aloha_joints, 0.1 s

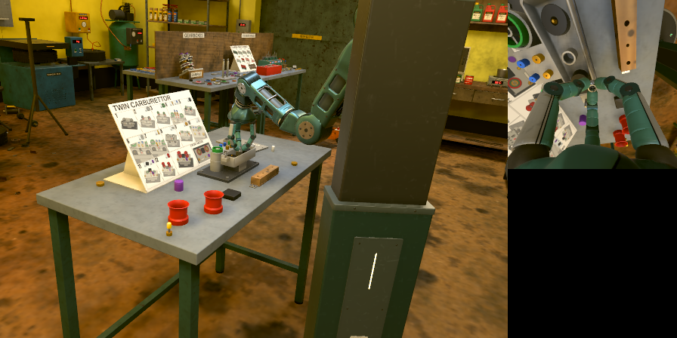R joints -50 19 99 -22 -85 -149, 396 319 120, -1 0 -100, -97 -25 1, 10, tips 0 -13 152, 11 6 152, -12 7 152. Torso joints 816. Base. Camera -974 356 545, 94 -6 -35, -4 -100 7
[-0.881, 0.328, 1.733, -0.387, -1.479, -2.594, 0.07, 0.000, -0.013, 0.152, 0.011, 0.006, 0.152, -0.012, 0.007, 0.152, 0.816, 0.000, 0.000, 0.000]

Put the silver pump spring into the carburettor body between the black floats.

[-0.809, 0.397, 1.611, -0.353, -1.401, -2.633, 0.00, 0.000, -0.004, 0.148, 0.001, -0.002, 0.146, -0.003, -0.002, 0.146, 0.816, 0.000, 0.000, 0.000]
